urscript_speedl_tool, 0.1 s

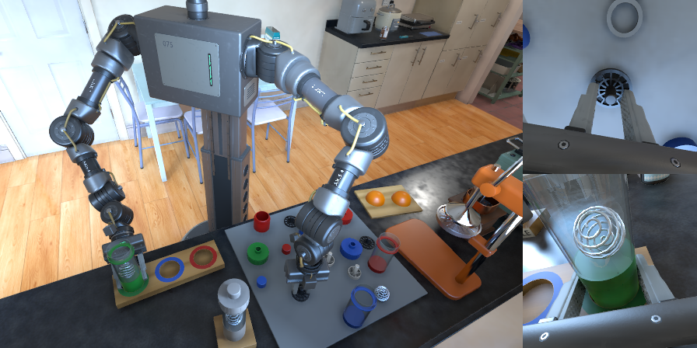R -325 794 451, 41 35 -84, -90 0 -44, 56. L 156 802 442, 0 100 0, 99 0 11, 28. Base. Camera 835, 3 65 76, 100 -5 0

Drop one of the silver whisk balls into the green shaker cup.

speedl(in_tool([0.000, 0.000, 0.000, 0.00, 0.00, 0.00]), a=5) # right
rq_move(149) # right
speedl(in_tool([0.000, 0.000, 0.000, 0.00, 0.00, 0.00]), a=5) # left
rq_move(234) # left
set_base([0.000, 0.000, 0.00])
